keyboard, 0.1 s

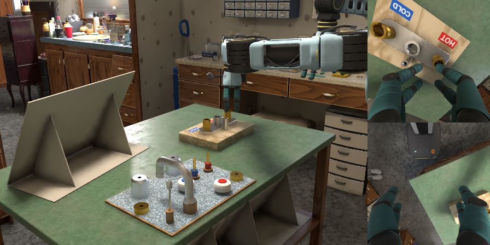R 447 271 1273, 0 100 0, -90 0 -43, 112, tips 19 -66 131, 19 66 131, -19 66 131, -19 -66 131. L 164 411 1384, 0 100 0, 17 0 99, 23, tips 19 20 131, 19 -20 131, -19 -20 131, -19 20 131. Base. Camera 1356, -1 32 95, 100 3 0

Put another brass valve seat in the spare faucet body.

L> d2 r1 w5 x1
